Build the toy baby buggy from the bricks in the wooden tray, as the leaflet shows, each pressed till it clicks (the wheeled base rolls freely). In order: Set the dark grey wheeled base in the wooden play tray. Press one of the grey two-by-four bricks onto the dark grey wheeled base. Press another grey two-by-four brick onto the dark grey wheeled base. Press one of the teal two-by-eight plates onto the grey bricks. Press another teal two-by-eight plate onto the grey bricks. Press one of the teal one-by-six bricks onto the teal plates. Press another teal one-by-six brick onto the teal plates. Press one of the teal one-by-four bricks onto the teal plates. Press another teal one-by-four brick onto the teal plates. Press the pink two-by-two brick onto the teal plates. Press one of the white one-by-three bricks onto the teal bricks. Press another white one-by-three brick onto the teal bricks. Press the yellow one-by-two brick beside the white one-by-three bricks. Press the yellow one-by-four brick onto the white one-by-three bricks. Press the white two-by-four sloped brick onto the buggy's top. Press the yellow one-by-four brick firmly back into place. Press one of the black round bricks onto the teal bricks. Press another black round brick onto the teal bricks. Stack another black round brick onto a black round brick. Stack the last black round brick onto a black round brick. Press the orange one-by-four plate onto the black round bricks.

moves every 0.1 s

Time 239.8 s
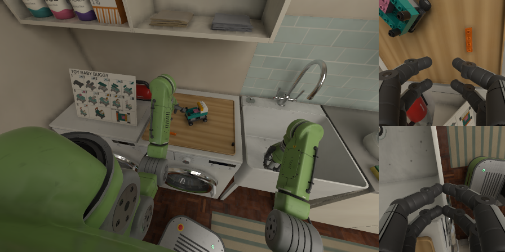C551 R593651315500600500469500405000t518495646i518508646m482507646r482494646e565610248 L473629377498592538456534417027t518522647i518478647m482478647r482522646e469623296

L562511486496523508500
Ri500496499 L562512486496522507500
L563513486497522507500
L563514486497523507500
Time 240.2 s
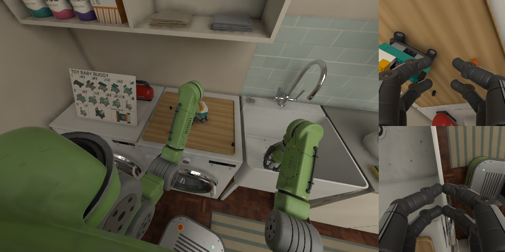C551 R593651315500600500469500405000t518495646i518508646m482507646r482494646e565610248 L502634370498594534425521437027t518522647i518478647m482478647r482522646e478622294

Ri500496498 L563515486496523506500
L562515487496523506500
L562516486497523505500
L562516486497523505500
